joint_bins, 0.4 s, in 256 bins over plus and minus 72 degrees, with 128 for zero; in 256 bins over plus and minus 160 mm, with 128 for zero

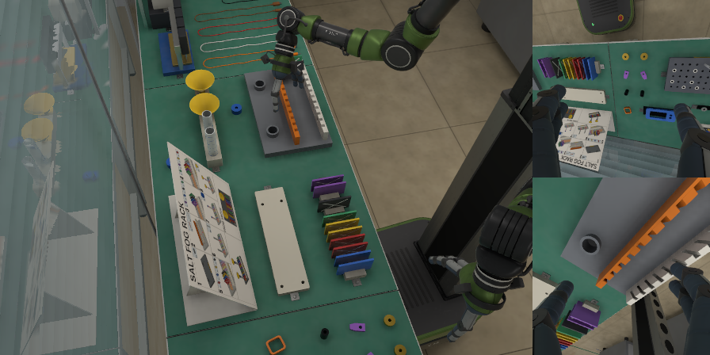R joints 48 11 77 -136 95 -82, 417 -464 155, -8 19 -98, -78 -63 -6, 118, tips 0 -69 145, 12 67 147, -12 67 147. L joints 24 -8 139 -16 -107 -132, 367 338 372, 10 -26 -96, 24 94 -23, 126, tips 0 75 145, 12 -74 147, -12 -74 147. Torso joints 842. Base. Camera 807 560 1299, -17 -54 -83, -95 30 0

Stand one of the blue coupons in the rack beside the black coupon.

102 122 134 129 138 109 239 128 128 128 128 128 128 128 128 128 128 128 128 128 128 128 255 128 128 128 128 128 128 128 128 128 128 128 128 128
